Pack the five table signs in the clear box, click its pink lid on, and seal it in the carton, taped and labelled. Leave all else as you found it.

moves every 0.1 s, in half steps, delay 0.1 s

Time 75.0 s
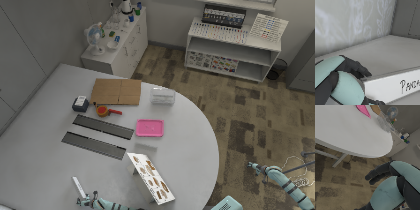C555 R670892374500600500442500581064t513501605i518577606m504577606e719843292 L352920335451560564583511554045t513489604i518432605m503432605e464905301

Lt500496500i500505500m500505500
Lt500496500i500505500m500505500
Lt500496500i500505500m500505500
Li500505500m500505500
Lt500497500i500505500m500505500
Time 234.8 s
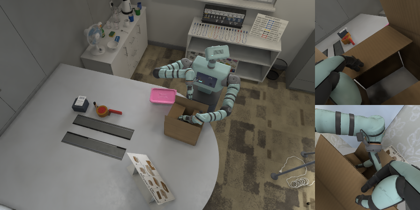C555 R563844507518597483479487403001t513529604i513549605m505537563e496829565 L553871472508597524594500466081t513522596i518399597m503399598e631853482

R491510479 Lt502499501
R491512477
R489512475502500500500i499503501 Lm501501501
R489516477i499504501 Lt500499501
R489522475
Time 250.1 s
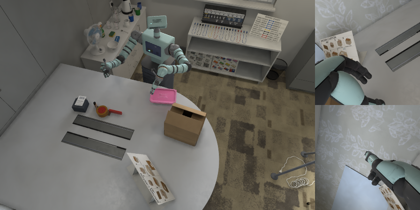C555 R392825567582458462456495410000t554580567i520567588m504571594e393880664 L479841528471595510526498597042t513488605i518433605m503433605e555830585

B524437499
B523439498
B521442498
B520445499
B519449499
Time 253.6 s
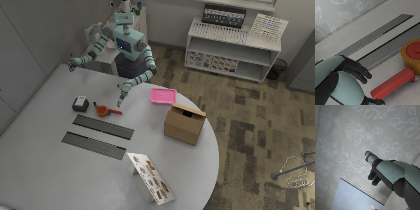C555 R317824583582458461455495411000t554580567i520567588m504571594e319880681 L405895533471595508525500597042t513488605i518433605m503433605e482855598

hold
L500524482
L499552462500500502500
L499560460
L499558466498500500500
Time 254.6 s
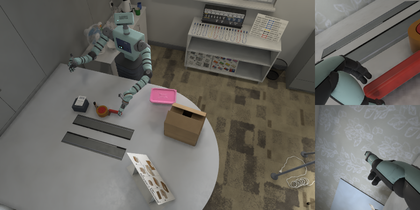C555 R317824583582458461455495411000t554580567i520567588m504571594e319880681 L404918522470595508526500597042t513488605i518433605m503433605e471866598

hold
hold
Lt500497500i500503500m500503500
Lt500495500i500505500m500505500
Li500505500m500505500
Lt500495500i500505500m500505500
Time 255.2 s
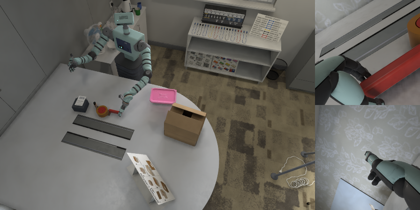C555 R317824583582458461455495411000t554580567i520567588m504571594e319880681 L404920522470595508526500597036t513485605i517436605m503437605e470868599

Lt500495500i500505500m500505500
Lt500495500i500505500m500505500
Lt500495500i500505500m500505500
Lt499495500i500505500m500505500
Lt499495500i500505500m500505500
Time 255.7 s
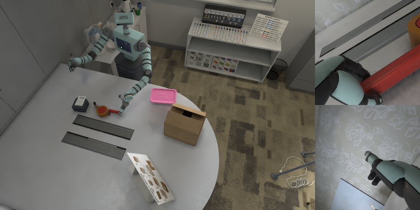C555 R317825583582458461455495411000t554580567i520567588m504571594e319880681 L404920522470595508526500597022t513478605i517444605m503444605e470868599

Lt500500499i500503500m500500499
Lt501488496i500506498m500503498
Lt502477492i500513495m500507497
L501490504500500498500t503469487i499518492m500510496
L499454504496500484500t503471487
L495416505492500471500i499519492m501511496
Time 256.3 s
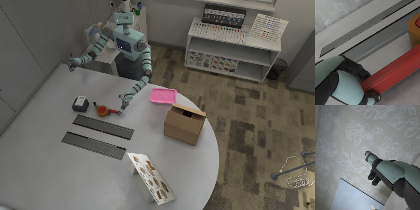C555 R317825583582458461455495411000t554580567i520567588m504571594e319880681 L405919522472596508526500597016t513475604i517447605m503446605e470866598

L491404507489500465500e476436485
L491406509489500463500t503474488i501521491
L489408512489500463500
L487412512489500463500
L485416512489502463500
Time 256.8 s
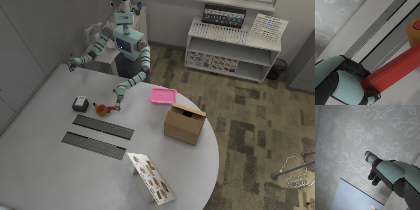C555 R317825583582458461455495411000t554580567i520567588m504571594e319880681 L403895523505600498525500597016t515474604i521445605m504445606e463850595

L486420514489504463500
L484424516489504463500
L482428519489506463500
L481434521487508465500
L479436523487508465500
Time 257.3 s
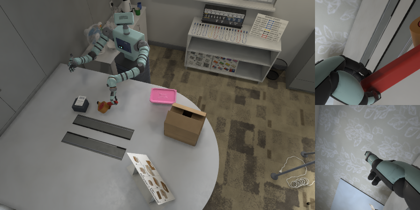C555 R317825583582458461455495411000t554580567i520567588m504571594e319880681 L401877525536593489529500596016t514474604i521446605m504445606e453842595

L477440525487510465500
L474440530487514467500
L470438534486516472500
L467436539486518474500m500513494e473468512
L462436544487522476500
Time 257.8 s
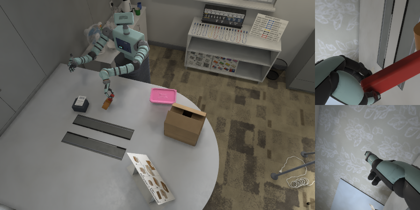C555 R317825583582458461455495411000t554580567i520567588m504571594e319880681 L393859532561573471541501591016t513474604i521447605m504445606e443833598

L458432548487524478500
L456430550487526480500t504472488m499511495
L455430555487528482500
L453432557488530484500
L453434555488530485500
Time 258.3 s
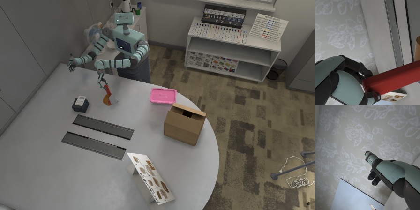C555 R317825583582458461455495411000t554580567i520567588m504571594e319880681 L381841544564554446563501577016t513475604i521448605m503446605e439825601

L453436555488532489500
L453438557489532491500
L453440557489534491500
L453440557489534493500
R506496503 L452444559491534495500t505471488i495519492m501511496
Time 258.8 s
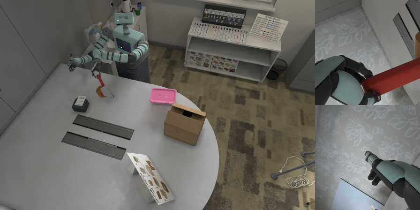C555 R317825583582458461455495411000t554580567i520567588m504571594e319880681 L366824558548541423585501553016t513476604i521448605m503446605e437818604

R511496505 L452452559493536495500e491478511
R519496504 L450460561494538497500e493484509
R527496502 L450470559494536499500i501518493e491492507
R530498500 L448480560494536499500e487496508
R536496499 L446484562496538501500
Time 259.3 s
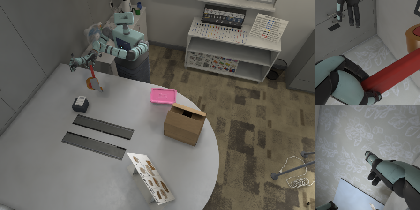C555 R321824583582458461455495411000t554580567i520567588m504571594e320882681 L350813574520534408598500521016t516475604i517447605m504447605e434813607

R538496501 L446490564496538501500t502471488i499520492
R536496501 L452492559496534501500
R525496503 L471494536498522502500
R510496503500502500500 L492496513t502471487i495520491
R504496501
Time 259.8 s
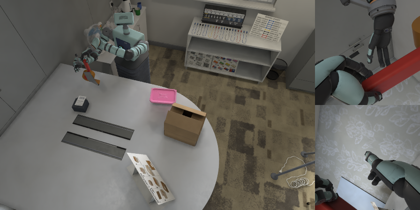C555 R328824583582458461455495411000t554580567i520567588m504571594e322884681 L337812587495531405600500494016t515476605i522448605m504447605e431814608

hold
hold
hold
L507494505t504469487i492518491
R505496505
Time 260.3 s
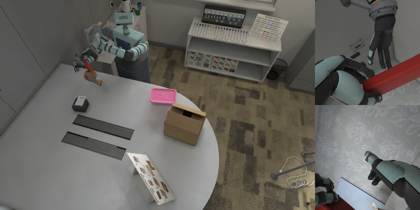C555 R329824582581458460454496411000t554580567i520567588m504571594e322884681 L337812586494531405600501494016t514477605i525450604m505447605e431814608

L505496503
Lt506469486i502514494
L502496502500500500500
hold
R521494503 Lt500471487i502518493
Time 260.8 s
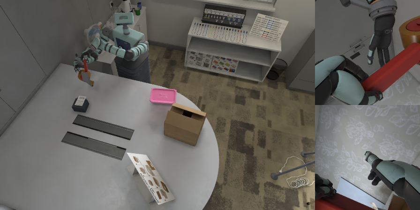C555 R329824582581458460454496411000t554580567i520567588m504571594e322884681 L338812586494531405600500494015t517475604i515447605m504448605e432814608

R555494503500498502500
R571496502e500504502
R569496503e497502505
R557496504e502502500
R547496506
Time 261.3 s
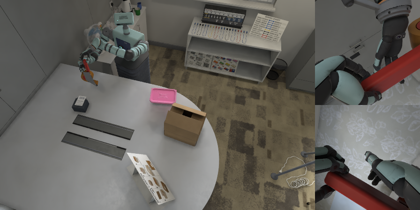C555 R343824582582458460455496411000t554580567i520567588m504571594e322885681 L338812586494531405600500494016t515475604i518447605m504446605e432814608

R533498506
R517496504
Rt499501500
hold
Rt500500501i499489494m500488493
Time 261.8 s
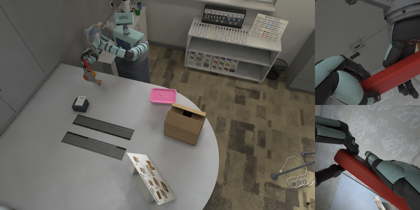C555 R348824582582458461455495411000t553580567i520567588m504571594e323886681 L338812586494531405600500494016t513475604i518447605m504446605e432814608

Rt501500500
Ri499490493m500489493
Ri500492492m500490492
Ri501500500m500491491
Ri500502502m500492491 Lt503472488i499519492m500512494
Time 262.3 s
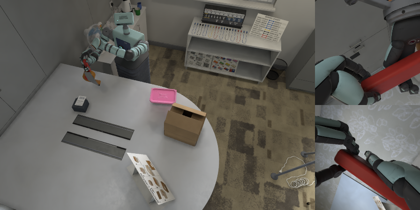C555 R348824582582459461455495411000t555580567i519554579m504554583e323886681 L338812586494531405600500494016t513475604i518447605m504446605e432814608

Rm500494491
Rm500494490
Ri500498499m500498497
Ri500497498m500499499
Ri500496497m500499498
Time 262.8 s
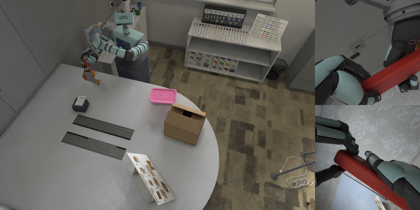C555 R348824582582458461455495411000t554581567i519556582m504546572e323886681 L338812586494531405600500494016t513476604i518448605m505446605e432814608

Ri500496496
Ri500495495m500498496
Rm500498496
Ri500496496
Rm500499497
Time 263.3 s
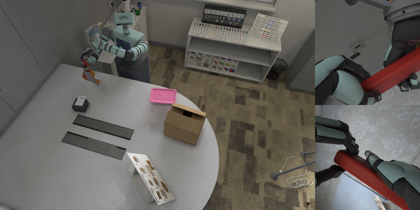C555 R348824582582458461455495411000t555580566i519551577m504544569e323886681 L338812586494531405600500494016t514476604i518448605m505447605e432814608

Rm500499497
R503498504500500500500i500497497m500499497
Rm500499497
Rm500499497
Ri500497496m500499496
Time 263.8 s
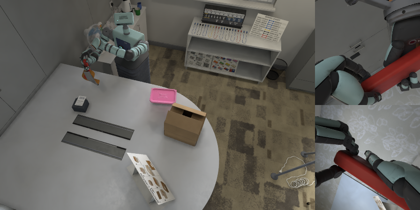C555 R348824582582458461455495411000t555580566i519548576m504544568e323886681 L338812586494531405600500494016t514476604i518448605m505447605e432814608

Ri500497495
Ri500497495m500499496
Ri500497496m500499495
Ri500497496
Ri500497496m500499495
Ri500497496
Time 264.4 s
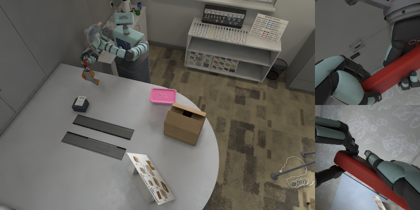C555 R348824582582458461455495411000t556580566i518544573m504542566e323886681 L338812586494531405600500494016t514476604i518448605m505447605e432814608

Ri500497496m500499495
Ri500497496
Ri500497495m500499495 L503496504t501484495i499509497m499505498
Lt499500500i500501500m500501500
Rm500499495 Lt500501500i500499500m500499500
Ri500498496m500499496 Lt500501500i500498500m501498500
Ri500498497 Lt500501500i500498500m500497500
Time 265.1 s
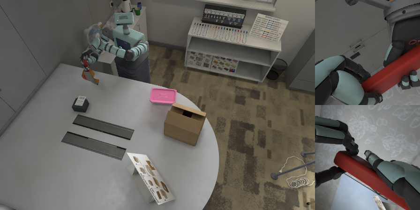C555 R348825582582458461455496411000t556580566i518542572m504542565e323886681 L338812586494531405600500494020t515479605i517446605m505446605e432814608

Lt500502500i500497500m500497500
Lt499508499i500491500m500492500
Lt499510499i500489500m499489500
Lt499508500m499492500
Lt499504500
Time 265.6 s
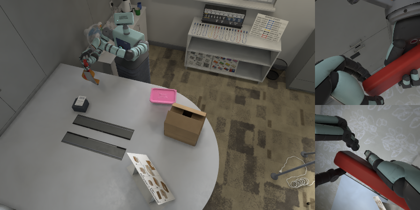C555 R348825582582458461455496411000t556580566i518541572m504541565e323886681 L338812586494531405600500494035t514485604i517438605m505437605e432814608

hold
R505494503
L504492528
R503494504 L507484570500498500500
R495492509 L509484584505496503500t500505500i500494500m500494500
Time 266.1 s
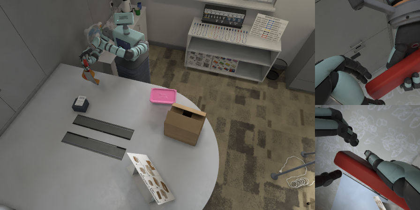C555 R348825582582458461455496411000t556580566i518541572m504541565e323886681 L338811593494531405600500494043t513489604i517433605m504434605e430812609

R484490514 L509490565513492508500t500511500i500489500m500489500
R472492516501498504500 L508500541520488513500t500515500i500487500m500484500
R466492517501498506500 L509506521525486519500t500516499i500486500m500483500
R464492517501498506500 L510510511527484521500t500515497i500482496m500482497
R464488517501498506500 L511512507527484521500t500516494i500482492m500485494
